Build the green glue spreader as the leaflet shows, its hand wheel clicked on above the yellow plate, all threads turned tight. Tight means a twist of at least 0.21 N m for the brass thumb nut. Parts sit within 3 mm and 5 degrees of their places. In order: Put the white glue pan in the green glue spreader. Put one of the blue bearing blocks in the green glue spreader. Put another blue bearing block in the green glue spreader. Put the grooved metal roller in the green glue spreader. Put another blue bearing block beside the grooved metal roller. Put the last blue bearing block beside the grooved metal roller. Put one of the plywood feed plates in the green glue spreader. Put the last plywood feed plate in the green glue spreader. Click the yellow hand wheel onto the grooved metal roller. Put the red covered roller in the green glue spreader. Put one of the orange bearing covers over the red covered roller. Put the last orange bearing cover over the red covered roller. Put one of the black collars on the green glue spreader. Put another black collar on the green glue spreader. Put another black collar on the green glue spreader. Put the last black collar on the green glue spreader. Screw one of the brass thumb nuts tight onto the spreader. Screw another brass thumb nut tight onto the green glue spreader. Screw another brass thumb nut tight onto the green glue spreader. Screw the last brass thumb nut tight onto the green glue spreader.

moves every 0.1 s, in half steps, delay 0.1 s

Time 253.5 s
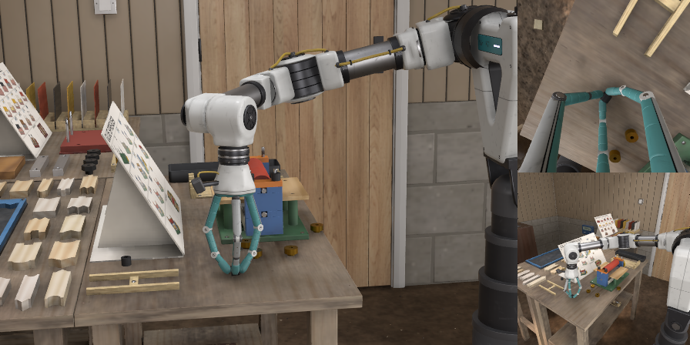C514 R488646640498600492488507599012t500491697i513504699m486505699e525567727

R502498499t500497500i502502500m498502500
Rt500493501i505503500m496503500
Rt500489501i506506500m494505500
Rt500490501
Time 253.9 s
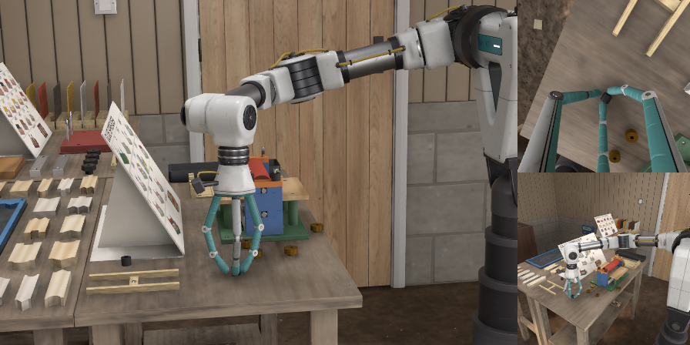C514 R488646640498600492488507599024t500483698i518508699m482508699e525567727

Rt500494501m497503500
Rt500497501i501502500
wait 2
R502484499502510499500
R502472499503520497500
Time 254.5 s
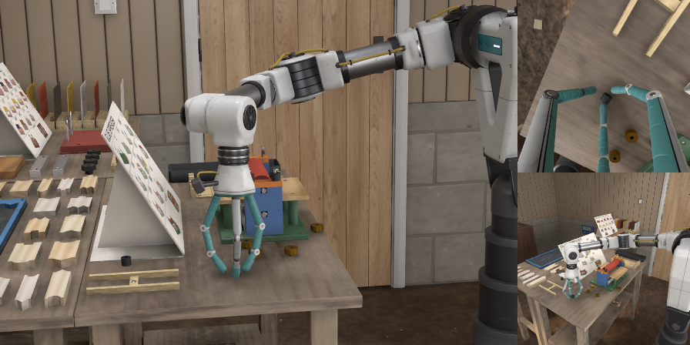C514 R488646640498600492488507599034t500476699i520512699m479511699e525567727

R499468498503542495500
R499472498502560493500
R498480501503576492500
R498486501503582492500
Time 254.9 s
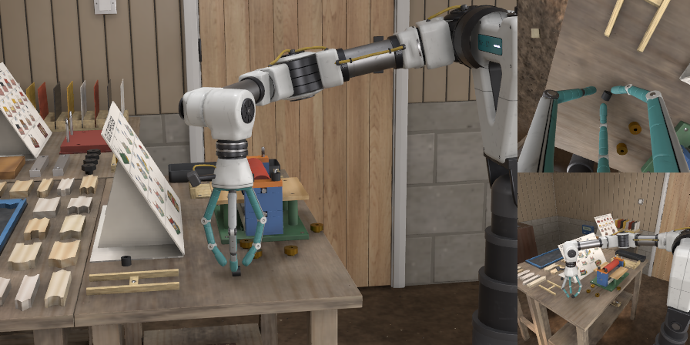C514 R488642640500600494510506599034t500476699i520512699m479511699e525565726

R498488501506586492500
R497490500506586492500
R497490500506586492500
R497492500506586492500
